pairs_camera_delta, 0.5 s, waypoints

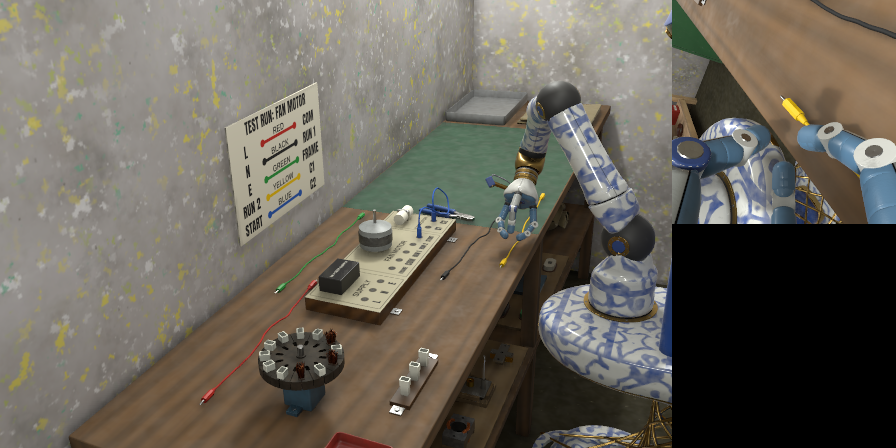R 449 22 1840, -31 87 -38, 32 47 82, 24, tips 0 -20 147, 17 10 147, -18 10 147. Base. Camera 866, -6 -91 -41

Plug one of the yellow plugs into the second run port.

position x=+8 y=+16 z=+2 rotation rx=-0.2 ry=+0.3 rz=-0.3 thumb thumb_x=+0 thumb_y=-1 thumb_z=+0 index index_x=+0 index_y=+0 index_z=+0 middle middle_x=+0 middle_y=+0 middle_z=+0 | base forward=+0 left=+0 turn_left=+0.0
